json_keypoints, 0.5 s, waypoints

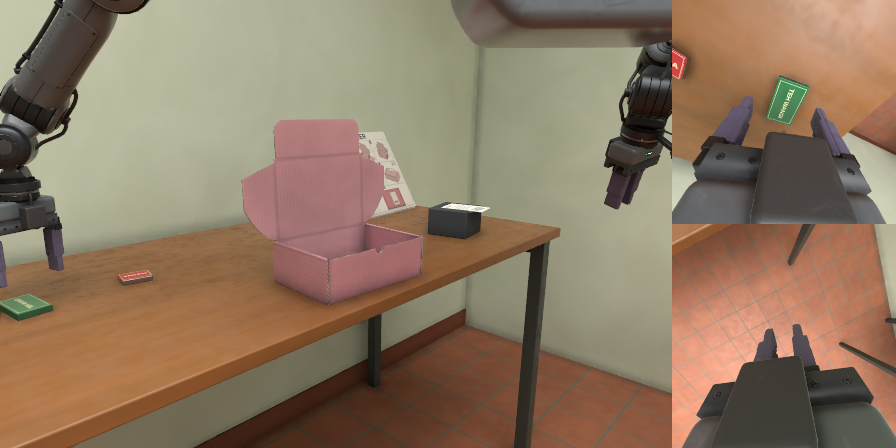R 353 -258 161, 34 0 -94, 47 -86 18, 26. L 174 822 72, 0 0 -100, -89 46 0, 85. Base. Camera -613 298 326, 98 1 -22, 1 -100 0
{"right": {"points": [311.4, -257.7, 273.4, 341.8, -238.6, 156.7, 363.4, -278.0, 164.7]}, "left": {"points": [173.3, 821.9, 191.6, 127.2, 846.0, 71.4, 220.2, 797.8, 71.7]}, "base": [0.0, 0.0, 0.000]}

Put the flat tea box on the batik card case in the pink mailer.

{"right": {"points": [311.2, -257.7, 273.3, 341.6, -238.6, 156.6, 363.1, -277.9, 164.6]}, "left": {"points": [176.1, 841.0, 143.1, 134.1, 872.4, 23.1, 218.6, 810.5, 23.1]}, "base": [-0.1, 0.0, 0.000]}
